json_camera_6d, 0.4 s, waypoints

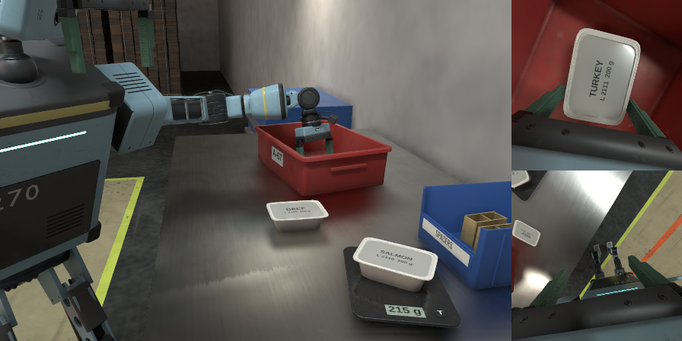R -213 -165 596, 0 94 34, -60 28 -75, 110. L 200 -26 1285, 16 98 12, -83 20 -52, 110. Camera 453, 0 -94 -34
{"right": {"position": [-0.213, -0.165, 0.596], "rotation": [0.803, 0.201, -0.561, -0.595, 0.277, -0.754], "gripper": 0.110}, "left": {"position": [0.200, -0.026, 1.285], "rotation": [0.535, 0.022, -0.845, -0.831, 0.198, -0.521], "gripper": 0.110}}

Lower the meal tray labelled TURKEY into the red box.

{"right": {"position": [-0.213, -0.165, 0.596], "rotation": [0.803, 0.201, -0.561, -0.595, 0.277, -0.754], "gripper": 0.110}, "left": {"position": [0.200, -0.048, 1.278], "rotation": [0.534, 0.019, -0.845, -0.831, 0.197, -0.521], "gripper": 0.110}}
